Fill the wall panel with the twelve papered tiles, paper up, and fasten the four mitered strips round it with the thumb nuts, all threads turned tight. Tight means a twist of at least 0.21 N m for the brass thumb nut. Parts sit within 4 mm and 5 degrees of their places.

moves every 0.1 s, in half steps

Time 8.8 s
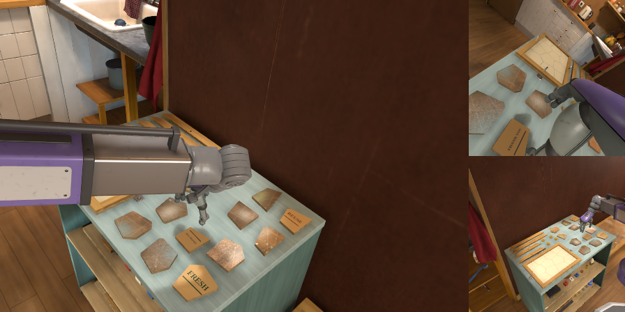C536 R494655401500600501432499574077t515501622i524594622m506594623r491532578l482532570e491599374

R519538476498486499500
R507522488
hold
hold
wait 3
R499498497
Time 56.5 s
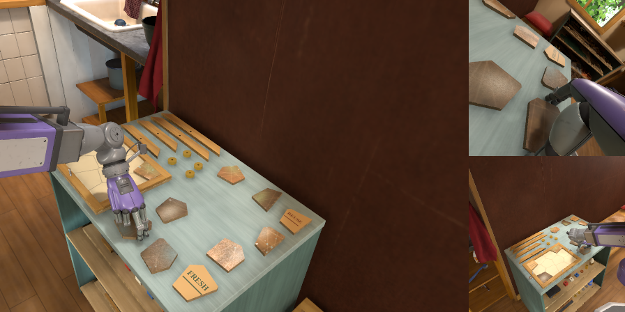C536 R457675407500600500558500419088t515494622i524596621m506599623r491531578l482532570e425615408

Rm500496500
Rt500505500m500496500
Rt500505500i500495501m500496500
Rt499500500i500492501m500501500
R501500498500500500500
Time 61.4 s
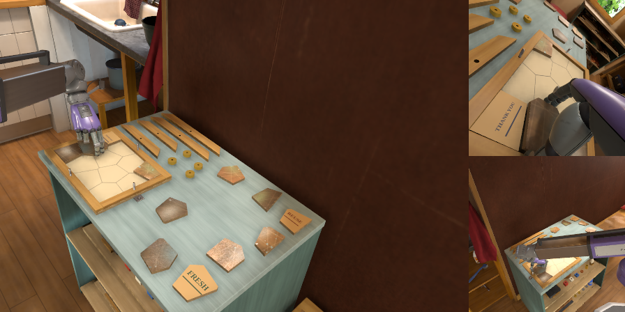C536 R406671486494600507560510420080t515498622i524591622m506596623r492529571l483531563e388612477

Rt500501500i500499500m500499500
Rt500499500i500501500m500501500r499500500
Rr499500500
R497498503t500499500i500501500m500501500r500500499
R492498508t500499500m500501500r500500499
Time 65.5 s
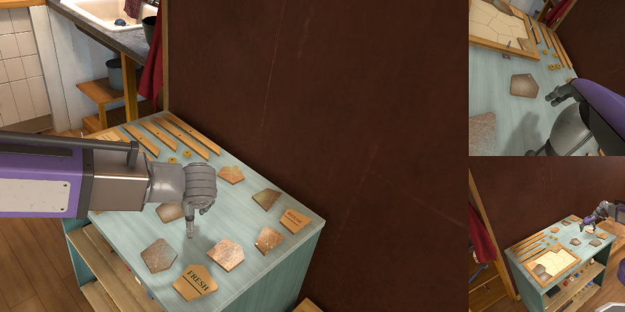C536 R495658396501600499491501600084t515498622i524597621m506597623r491532578l482532570e476602363

R488500375499432502500
R488500382499428502500
R502502390499428502500
R520514408499436502500
R529528432497450501500
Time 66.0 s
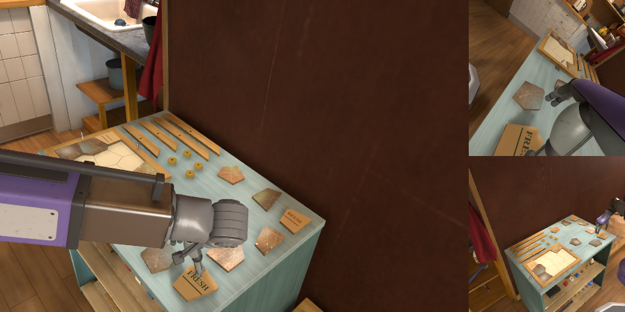C536 R496660369501600502440499580084t515498622i524597621m506597623r491532578l482532570e489603346

R526538459497468501500
R516540478497482501500
R506526492
R501510498497498501500
hold
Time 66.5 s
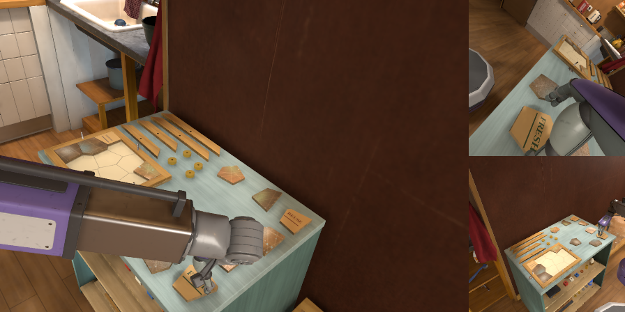C536 R499666365500600501431499572084t515498622i524597621m506597623r491532578l482532570e497610344

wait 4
R500498500
hold
hold
R498498499
hold
hold
R500522500
R500544500
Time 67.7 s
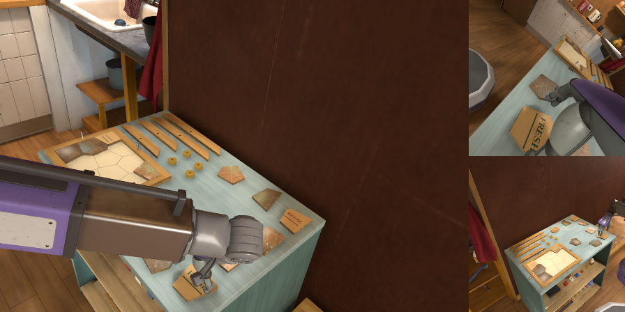C536 R499667366500600500431500572084t515498622i524597621m506597623r491532578l482532570e497610344

R498548499
R498532499
R498514499
hold
hold
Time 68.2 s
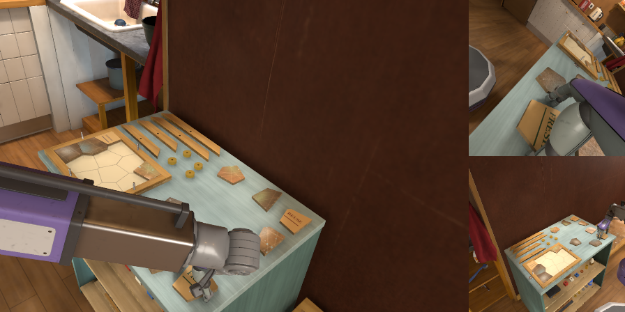C536 R498675366500600500431500572084t515498622i524597621m506597623r491532578l482532570e497617345

Rt500504500i500486502m500497500
Rt500505500i500484502m500495500
Rt500505500m500495500
Rt500505500i500492500m500495500
Rt500499500i500499500m500495500
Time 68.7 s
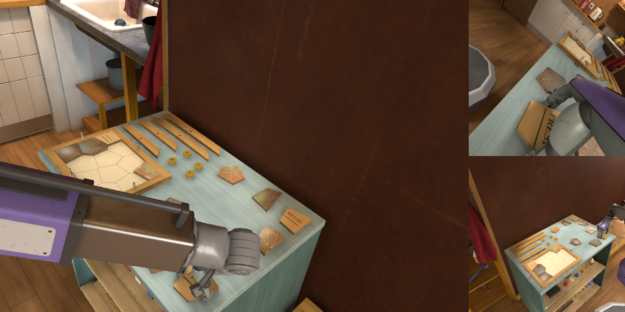C536 R498675366500600500431500572070t515501622i524583623m506591623r491532578l482532570e497617345

Rt500499500m500495500
Rt500499500m500495500
Rm500495500
Rt500502500i500497500m500499500
Rt500506501i500496500m500499500r501499497l501500498
Rr501499496l501499497
Rm500498500l502499496
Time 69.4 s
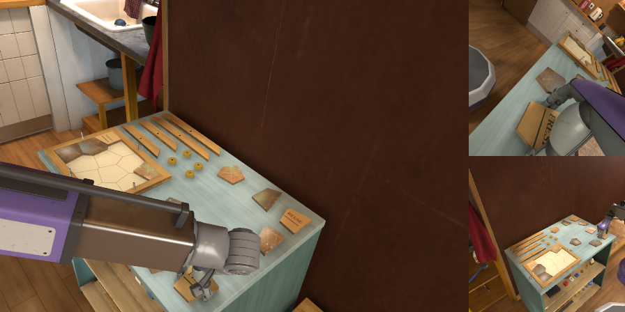C536 R498675366500600500431500572069t515501622i524582623m506588623r492531577l482532569e497617345

Rt500506500i499496500m500497500r500499496l501499497
Rr500499496l501500497
Rr500499496
R498496499
R498474499
R496448505
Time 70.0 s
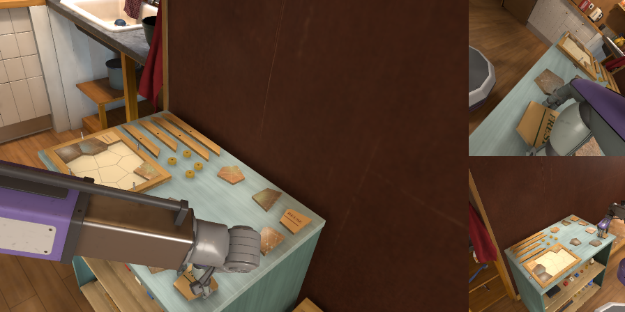C536 R498672366500600500431500572066t515503623i524581623m506587623r492530572l483531564e497615345

R478428521
R455422544
R430442566502500501500
R416466584
R409488591503502503500
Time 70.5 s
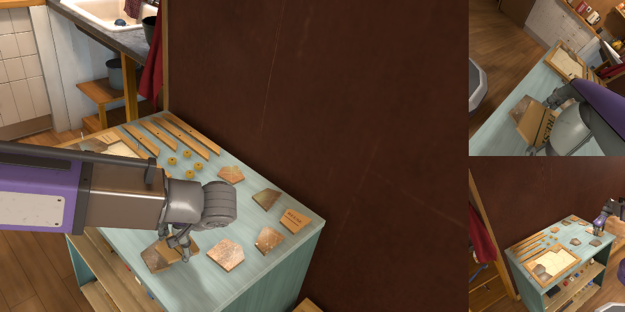C536 R484658380500600500431500572066t515503623i524581623m506587623r492530572l483531564e485603354

R407496595
R409500596503502503500
R410500598506502502500t499503499i500495500r500500498l501500500
R413500602506502502500
R416500603506502502500
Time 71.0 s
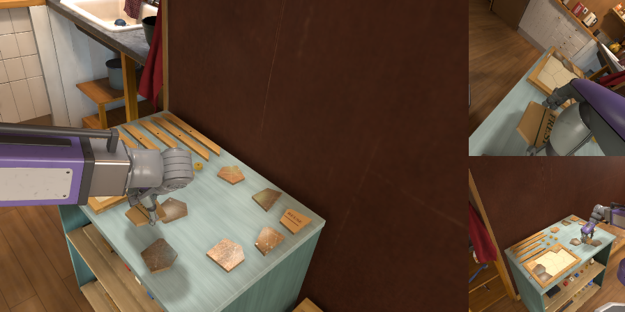C536 R462658405498600502432497573065t515504622i524581623m506587623r492530571l483531564e465602372

R416500603
R413500602505502504500
R411500597
R409500596506502502500
R409500596
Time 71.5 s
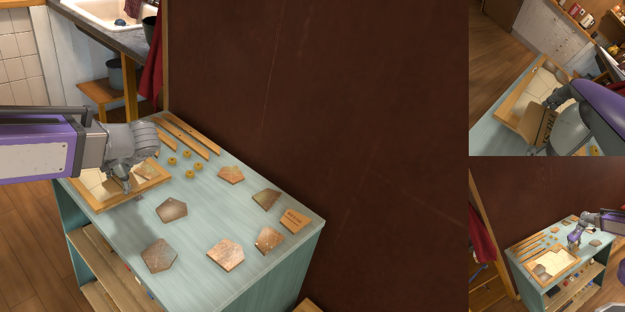C536 R440658429496600504433494574065t514504622i524581623m506587623r492530571l483531564e447603391

R407500595506502502500
R406500592505502504500
R403500589
R404500583503502503500
R404500572506502502500
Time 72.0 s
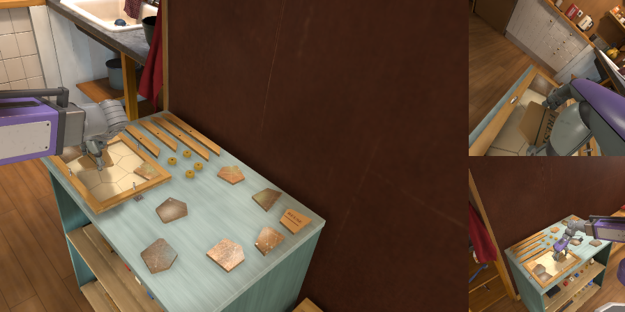C536 R416658452495600505434492575065t514504622i524581623m506587623r492530571l483531564e429603409

R415500561506502502500
R430504552t501502500m500497499
R455514539
R472524525
R488520512
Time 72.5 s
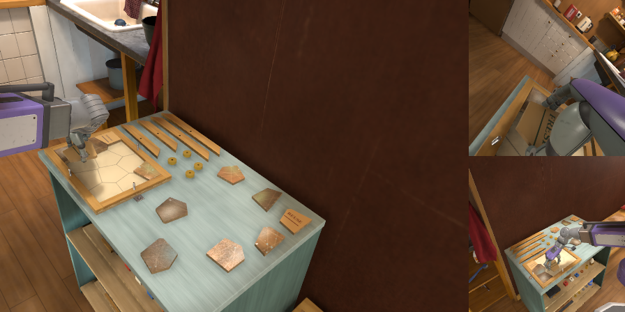C536 R402662462494600507434491575065t515503622i524580623m506586622r492530571l483531564e417606418

hold
hold
R501498498502502501500
hold
hold
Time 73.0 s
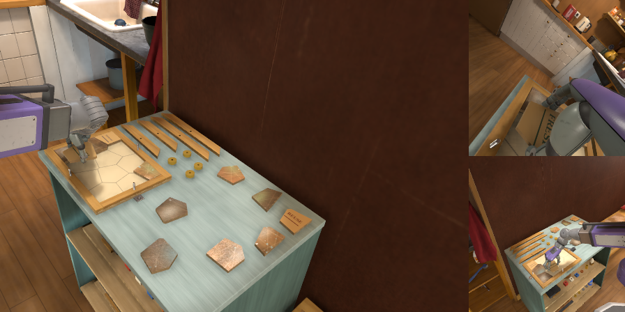C536 R402662462494599508435490575065t515503622i524580623m506586622r492530571l483531564e416607418

hold
hold
R502524496499498502500
R502546496
R501546498
R501528498
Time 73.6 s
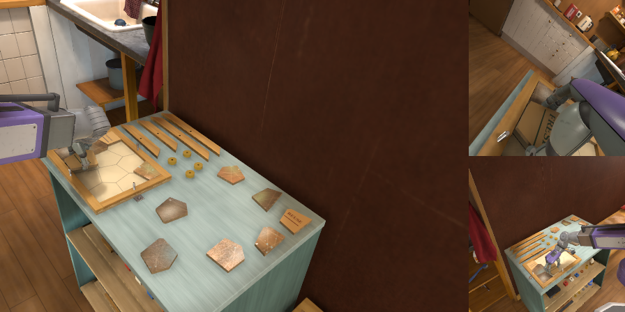C536 R402670462493599508435489575065t515503622i524580623m506586622r492530571l483531564e417613419

R499512497
R499504497
hold
R498498499
hold
hold
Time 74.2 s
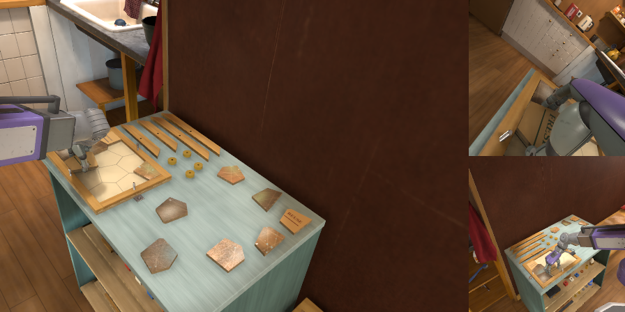C536 R402671462493599508435490575065t515503622i524580623m506586622r492530571l483531564e417615419

R501498498
hold
hold
R502498496t499503500i500497500m500499501
hold
hold
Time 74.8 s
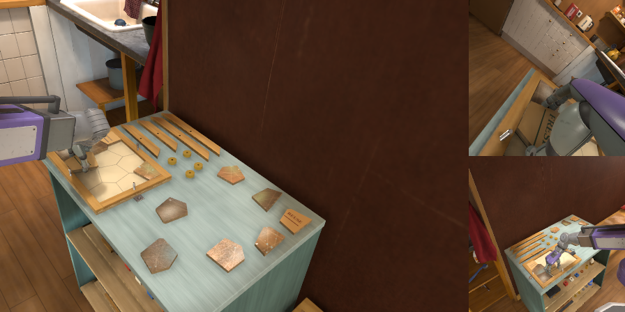C536 R402671462493599508435490575065t515503623i524581623m506586623r492530571l483531564e417615418

hold
Rt500502500i500497500
Rt500501500i500499500m500499500r500500499
Rt500499500i500501500m500501500r500500499
Rr499500500
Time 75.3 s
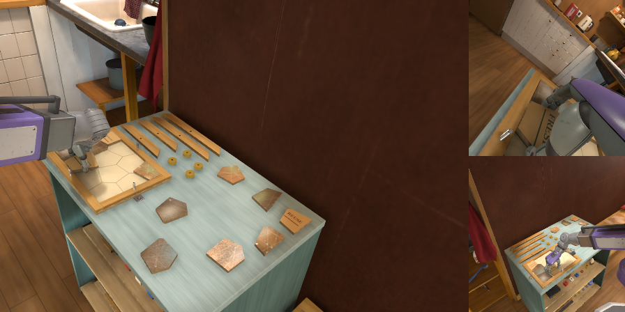C536 R402671462493599508435490575067t515503623i524582623m506587623r492530571l483531564e417615418

Rt500499500i500501500m500501500r499500500
Rt500499500i500501500m500501500r500500499
R497496501t500497500i500503500m500503500r500500499
R496496505t500494499i500507500m500507500r500500502l500500502
R496498505i500511499m500507500r500501503
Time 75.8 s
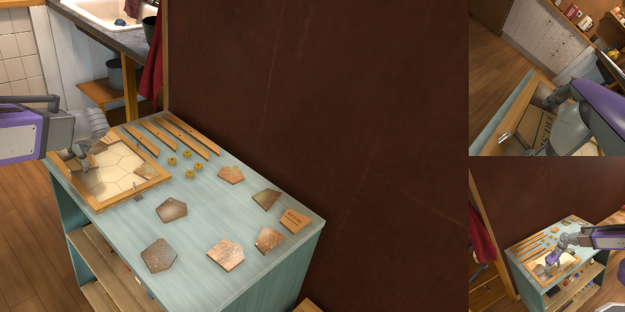C536 R401671463493599508435490575076t515498622i524587623m506592624r492530573l483531564e416614419

R497498503t500497499i500510498l499501504
R499496497t500501500r500501503l500502504
R502494494t501503500r499501503l500502504
hold
Rr499500502
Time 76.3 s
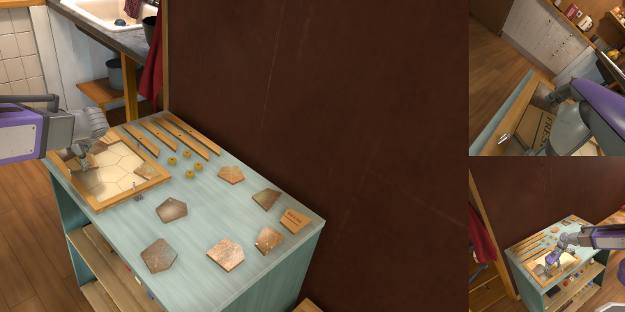C536 R401670463493599508435490575081t515499622i524595621m506595623r491531578l482533569e416614419

Rm500501499r500500501l500500501
Rl500500501
hold
R501478498i499500501
R501442498
R501432498
R501456498
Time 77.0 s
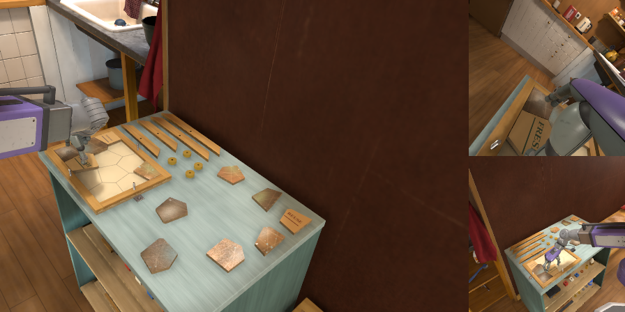C536 R402662463493599508435490575082t515499622i523595622m506596623r491531578l482532570e416607418

hold
hold
hold
B502497500
B508489500
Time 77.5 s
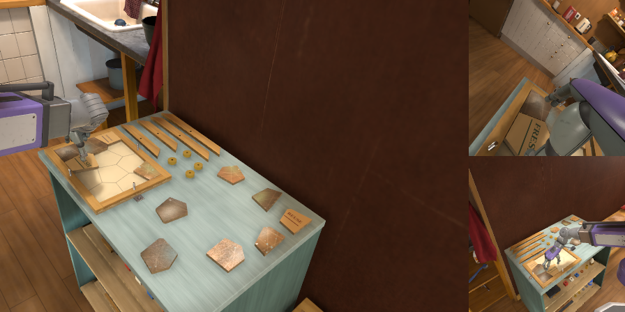C536 R402660462493599508435490575081t515499622i523595622m506596623r491531578l482532570e416606418

B516478500
B524467500
B530458500
B534452500
B537448500
